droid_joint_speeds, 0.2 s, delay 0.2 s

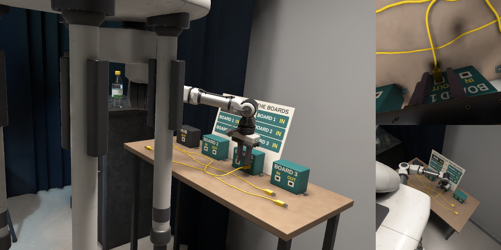R joints -31 85 98 112 -77 -85 -61, 676 -189 69, 10 2 -99, 36 93 6, 31. Torso joints 662. Camera -561 -591 499, 85 47 -23, 49 -87 7

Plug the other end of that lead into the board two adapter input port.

[-0.54, -0.05, 0.04, 0.07, 0.01, 0.04, -0.17, 0.77, 0.010]
